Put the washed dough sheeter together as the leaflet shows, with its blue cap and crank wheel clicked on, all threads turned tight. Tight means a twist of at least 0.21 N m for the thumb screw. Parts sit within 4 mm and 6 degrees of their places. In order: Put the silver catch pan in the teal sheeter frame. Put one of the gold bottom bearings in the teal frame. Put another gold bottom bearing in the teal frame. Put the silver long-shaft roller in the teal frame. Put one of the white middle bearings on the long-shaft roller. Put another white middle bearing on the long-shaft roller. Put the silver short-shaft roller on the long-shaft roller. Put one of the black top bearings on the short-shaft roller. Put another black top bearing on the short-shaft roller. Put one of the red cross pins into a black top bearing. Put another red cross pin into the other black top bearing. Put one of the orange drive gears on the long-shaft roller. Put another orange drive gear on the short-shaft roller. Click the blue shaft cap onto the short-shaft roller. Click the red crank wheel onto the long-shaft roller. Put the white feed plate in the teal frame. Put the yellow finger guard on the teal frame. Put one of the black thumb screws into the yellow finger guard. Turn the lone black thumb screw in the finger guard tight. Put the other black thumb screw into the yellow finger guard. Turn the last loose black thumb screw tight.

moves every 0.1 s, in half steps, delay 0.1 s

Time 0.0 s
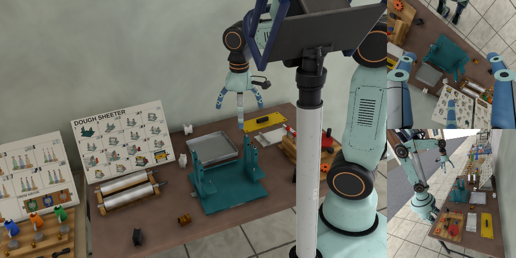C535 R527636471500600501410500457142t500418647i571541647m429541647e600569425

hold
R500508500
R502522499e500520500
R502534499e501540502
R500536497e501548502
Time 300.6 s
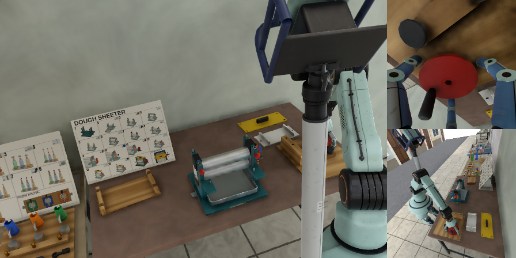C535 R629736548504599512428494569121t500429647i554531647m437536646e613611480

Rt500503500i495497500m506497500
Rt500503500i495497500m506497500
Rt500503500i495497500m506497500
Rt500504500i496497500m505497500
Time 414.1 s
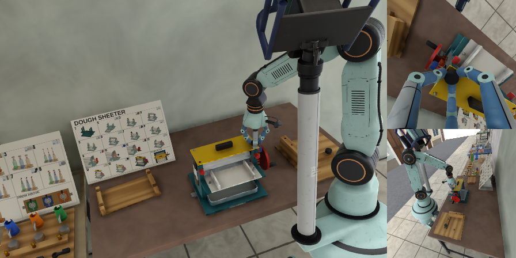C535 R543687493500600501404500472023t500481646i518509646m483510646e605578453

R500498500500604500500
R500498500500604500500
R500500500500604500500
R500500500500602500500
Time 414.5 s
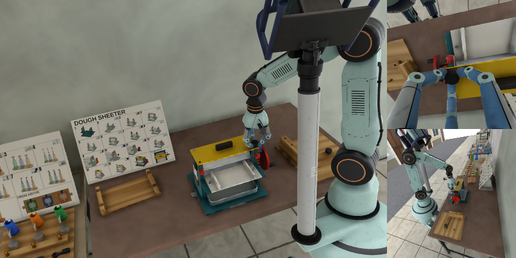C535 R543687493500600500412500547023t500481646i517510646m483510646e605578453

R500500500500602500500
R500500500500604500500
R500500500500604500500
R500500500500604500500m522484486
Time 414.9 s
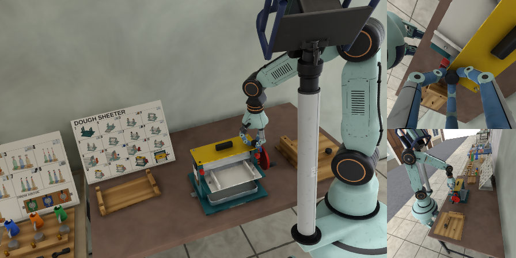C535 R543688493500600500470500595023t500481646i517510646m483510646e605578454

R500498500502602499500
R500498500502602499500
R500500500500604500500
R501500502500602500500
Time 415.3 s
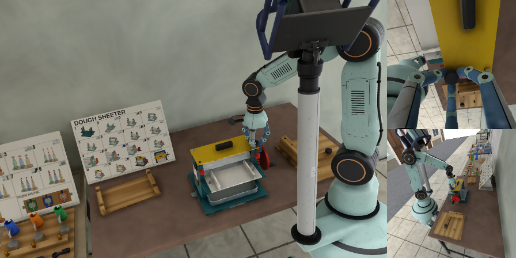C535 R543688493501600500545499589023t500481646i517510646m483510646e605578454

R501500502500602500500
R500500500502602499500
R500500500502602499500
R502500499500604500500
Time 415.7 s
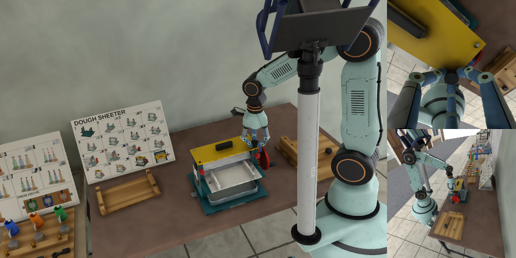C535 R543688493500600500595500532023t500481646i517510646m483510646e605578454

R502500499500596500500
R500500500502560499500
hold
R502500499500504500500t500517492i481490489m519486487
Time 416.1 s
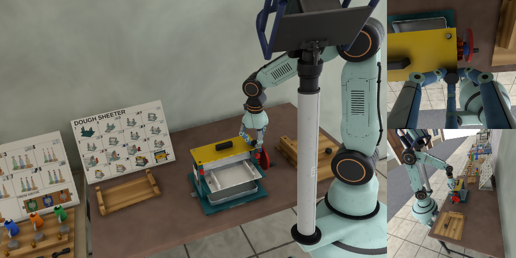C535 R543688493500600500595500469023t500481646i517510646m483510646e605578454

Rt500513494i485492492m515488491
Rt500510496i488494494m512491493
Rt500504498i496498498m504497498
Rt500499500i501501500m499501500
R500500500t500498500i502502500m498502500
Rt500496500i504503500m496503500
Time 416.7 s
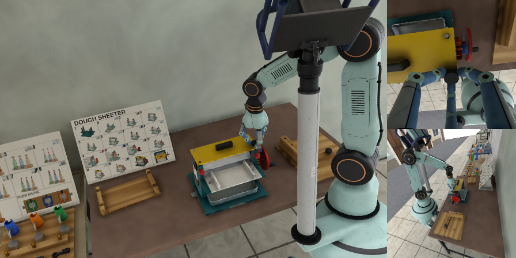C535 R543688493500600500594500467025t500479647i518510646m482510646e605578453

Ri503502500m497502500
Rt500497500i501501500m497501500
Ri501500500m498501500
R500500500500492500500
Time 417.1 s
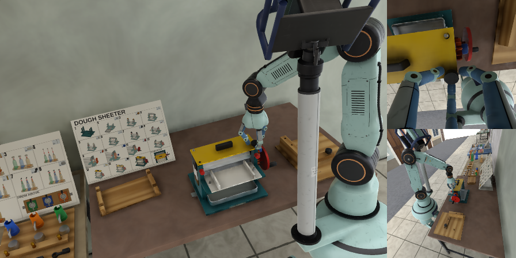C535 R543688493500600500595500467034t500475647i522513646m478513646e605578454

R500500500500456500500t500499500i501500501
R501500502500418500500
R501500502500402500500
R500500500498398501500
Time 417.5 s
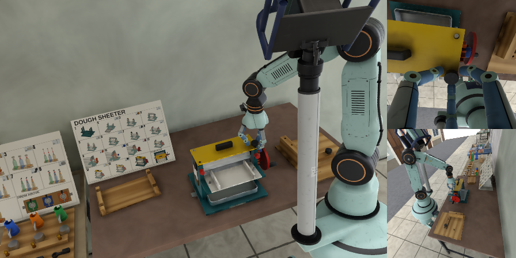C535 R543688493500600500600500499037t500474647i523513647m477513646e605578454

R500500500498396501500
R500500500500398500500
R500500500500398500500
R500500500500398500500
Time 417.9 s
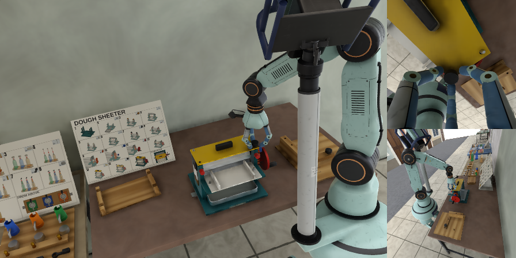C535 R543688493500600500578500562037t500473647i523513647m477513646e605578454

R500500500500398500500
R500500500498398501500
R500500500498396501500
R500500500500398500500
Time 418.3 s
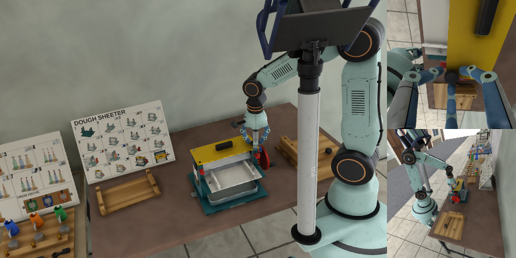C535 R543688493500600500503500600037t500473647i523513647m477513646e605578454

R500500500500398500500
R500500500500398500500
R498500501500398500500
R500500500500396500500
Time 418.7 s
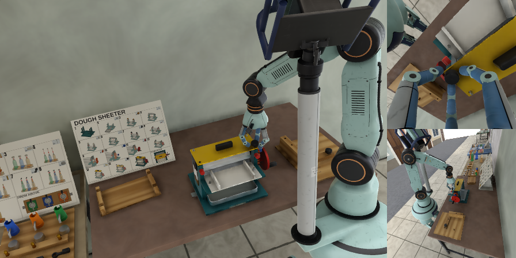C535 R543688493500600500432500574037t500473647i523513647m477513646e605578453

R500500500500398500500
R500498500500398500500
R500500500500398500500
R500500500500398500500
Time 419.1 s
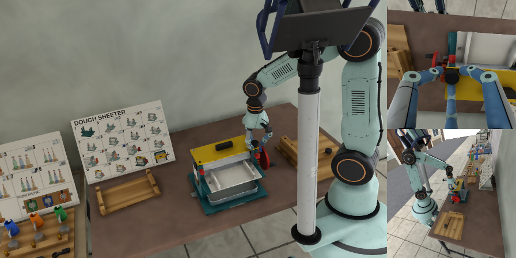C535 R543688493500600501400500505037t500473647i523513647m477513646e605578453

R500500500499398498500
R500500500499396498500
R500500500498398501500
R500500500498398501500
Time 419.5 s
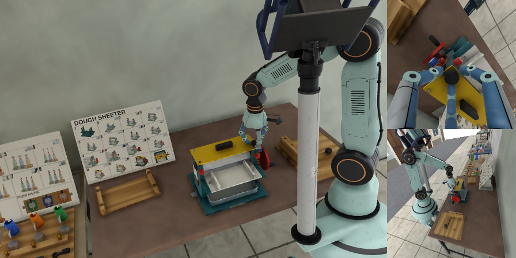C535 R543688493501600500419501441037t500473647i523513647m477513646e605578454

R500500500500396500500
R500500500500396500500
R500500500500398500500
R500500500500398500500
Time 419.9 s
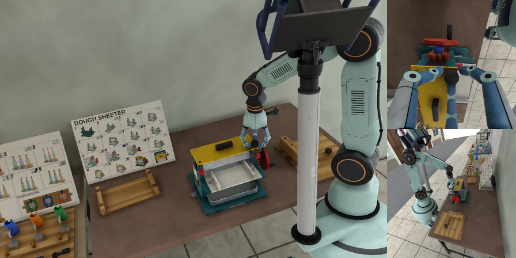C535 R543688493501600500494500400037t500473647i523513647m477513646e605578454

R500500500498398501500
R500500500498404501500
R500500500501440502500
hold
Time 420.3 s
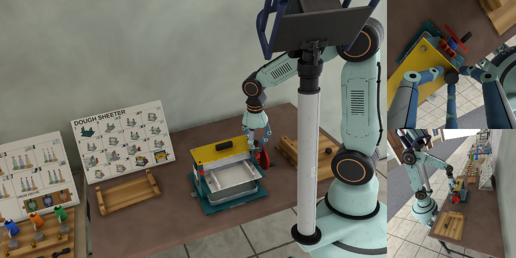C535 R543688493501600500564499423037t500473647i523513647m477513646e605578454

R500500500500498500500
R500500500
R500500500500500500500t500506500i495498500m504498500
hold
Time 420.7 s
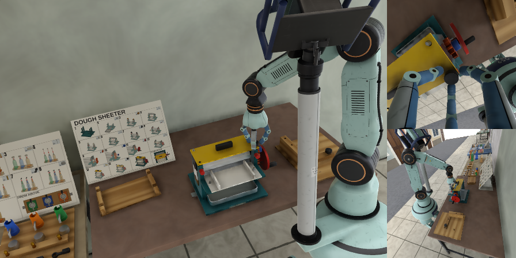C535 R543688493500600500571500429037t500473647i523513647m477513646e605578454

Rt500506500i495497500m504498500
Rt500502500i496497500m504498500
Rt500502499i498499499m501499500
Rt500509496i490494494m509494495
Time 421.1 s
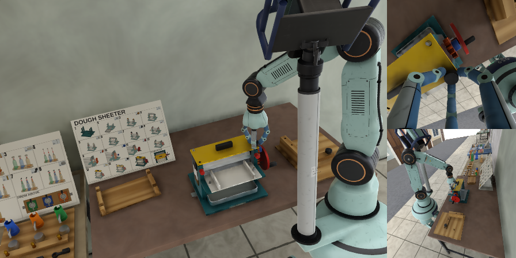C535 R543688493500600500571500429025t500480647i517510646m482510646e605578454

Rt500516493i481489489m518489490
Rt500520490i476486485m523487486
R500500500500508500500
R500500500500542500500i478486486
R500498500500580500500
R500498500500600500500m521486487
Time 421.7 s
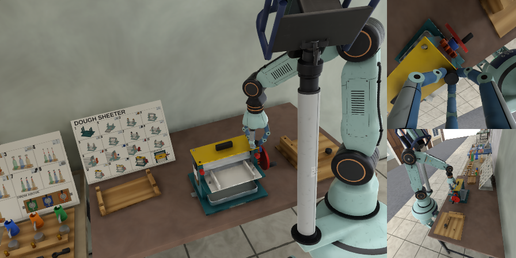C535 R543688493500600500554500416023t500481646i517510646m483511646e605578454

R500500500500604500500
R500500500500604500500
R500498500500604500500
R500498500499602498500
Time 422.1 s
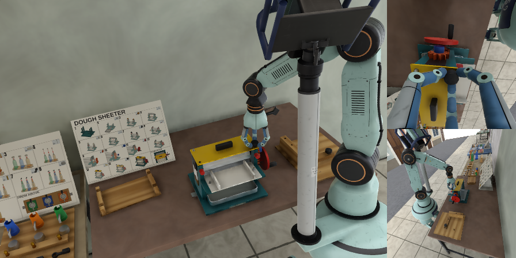C535 R543688493500600500489500401023t500481646i517510646m483511646e605578454

R500500500500602497500
R500500500502602499500
R500498500500602500500
R501500502500602500500
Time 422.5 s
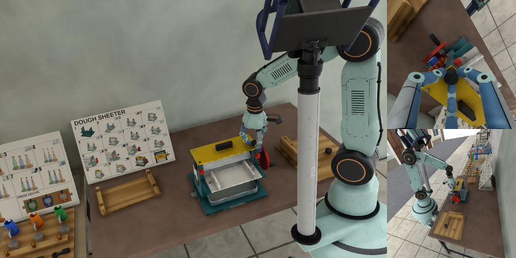C535 R543688493500600500417501444023t500481646i517510646m483511646e605578454

R501500502500604500500
R500498500500604500500
R501498502500602500500
R501500502502602499500
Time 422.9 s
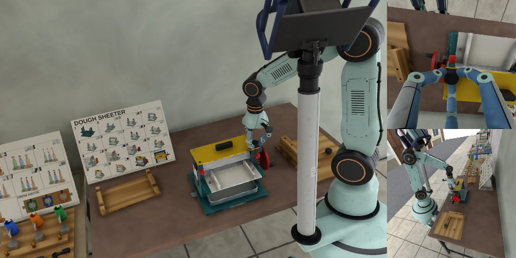C535 R543688493500600500400500510023t500481646i517510646m483511646e605578454

R500500500502604499500
R501498502500602500500
R501500502500602500500
R500500500500602500500
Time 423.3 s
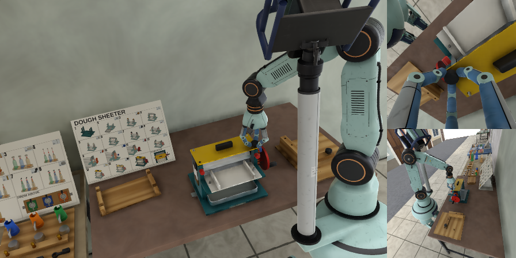C535 R543688493500600500443500582023t500480646i517509646m484511646e605578454

R500498500500604500500i477488486m520485487
R501500502500604500500
R500500500502602499500
R502498499502602499500
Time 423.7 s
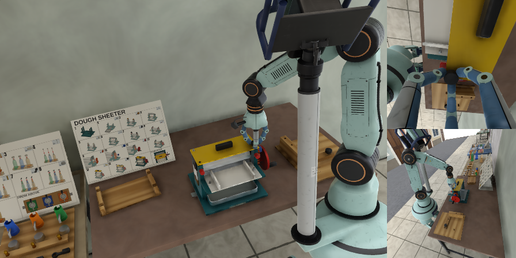C535 R543688493500600500518500598023t500480646i517510646m483510646e605578454

R502500499500602500500
R500500500500602500500
R500498500500604500500
R500500500500602500500
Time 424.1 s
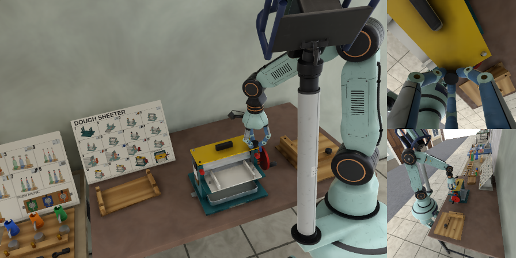C535 R543688493500600500581500558023t500480646i517510646m483510646e605578454

R502500499500602500500
R500498500502602499500
R500500500500596497500
R500500500500560500500
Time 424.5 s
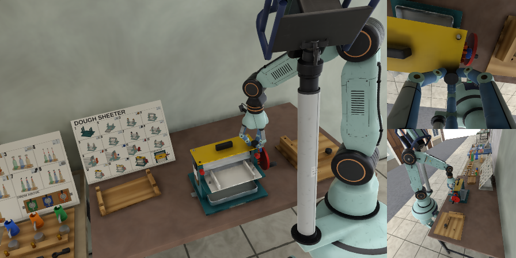C535 R543688493500600500599500486023t500480646i516510646m483510646e605578454

R500498500500522500500
Rt500516492i481488489m517487489
R500500500t500513494i485490492m513489492
Rt500510496i488493494m510491494
Rt500504498i496497498m504497498
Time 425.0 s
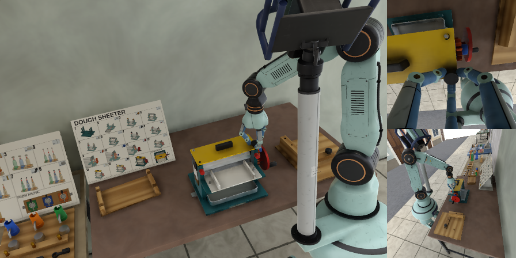C535 R543688493500600500595500468025t500479647i517510646m482510646e605578454

Rt500499500i501501500m500501500
Rt500497500i502502500m498502500
Rt500496500i504502500m496502500
hold
Rt500498500i503501500m498501500
Rt500499500i502501500
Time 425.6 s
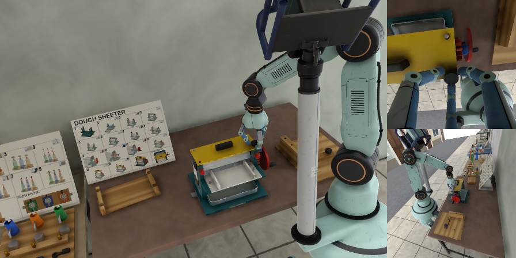C535 R543688493500600500595500468033t500475647i521512646m478513646e605578454

R500500500500494500500t500499500m499500500
R500500500500456500500t500499500
R500500500500418500500
R500500500498400501500
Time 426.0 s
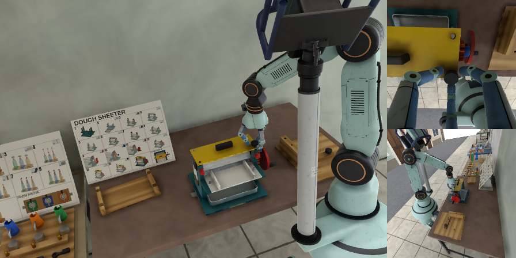C535 R543688493501600500600499490036t500474647i522513646m477513646e605578454

R500500500498396501500m500501500
R500500500500396500500
R500500500500396500500
R500500500498398501500
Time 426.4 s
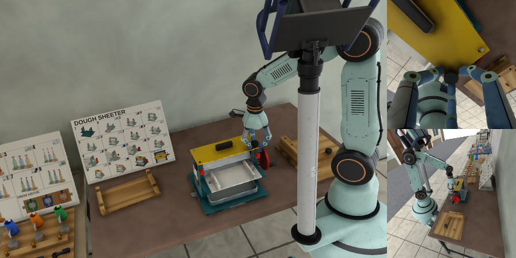C535 R543688493501600500578499563036t500474647i522513646m478513646e605578454

R500500500498396501500
R500500500500396500500
R500500500500396500500
R500500500498398501500
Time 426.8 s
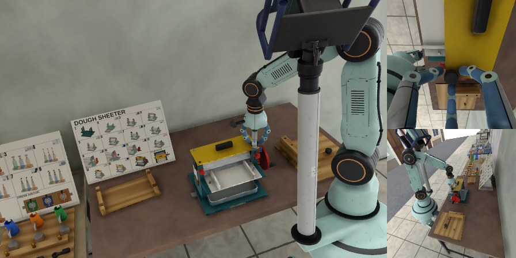C535 R543688493501600500510500599036t500474647i522513646m478513646e605578454

R500500500498396501500
R500500500500396500500
R500500500500396500500
R500500500500396500500
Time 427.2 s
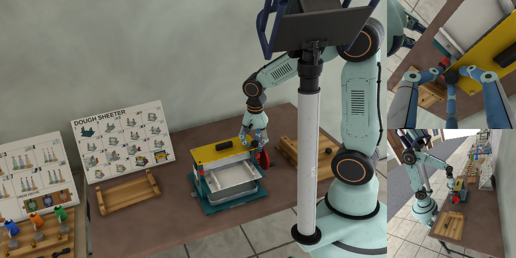C535 R543688493500600500437500578036t500474647i522513646m478513646e605578454

R500500500500396500500
R500500500500396500500
R500500500498396501500
R500500500498396501500
